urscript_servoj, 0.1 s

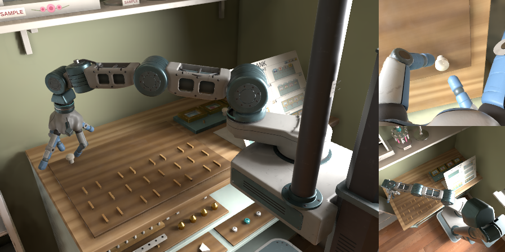R joints -29 -17 75 26 6 70 7, 629 491 62, 13 8 -99, 83 53 15, 41, tips 0 -30 157, 124 0 138, 0 30 157, -124 0 138. Torso joints 546. Base. Camera -375 694 645, 72 -51 -48, -59 -80 -4
servoj([-0.5098, -0.2881, 1.3108, 0.4549, 0.1077, 1.2244, 0.1271])
rq_move(189)
set_thumb([0.000, -0.030, 0.157])
set_index([0.124, 0.000, 0.138])
set_middle([0.000, 0.030, 0.157])
set_ring([-0.124, 0.000, 0.138])
set_torso([0.546])
set_base([0.000, 0.000, 0.0000])

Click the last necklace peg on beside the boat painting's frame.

servoj([-0.5199, -0.2746, 1.3208, 0.4448, 0.1059, 1.2239, 0.1252])
set_thumb([0.000, -0.030, 0.156])
set_middle([0.000, 0.031, 0.157])
set_base([0.000, 0.000, -0.0001])
